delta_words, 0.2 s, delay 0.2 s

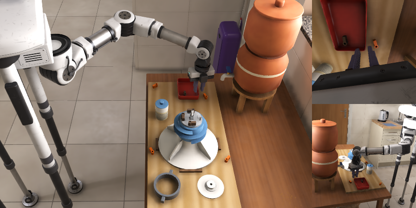R 207 1000 1078, -1 100 -1, 97 1 23, 22. Camera 1078, 0 72 70, 100 -1 0

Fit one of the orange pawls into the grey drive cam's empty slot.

R right 44 down 11 near 4 tipaway 1 ccw 9
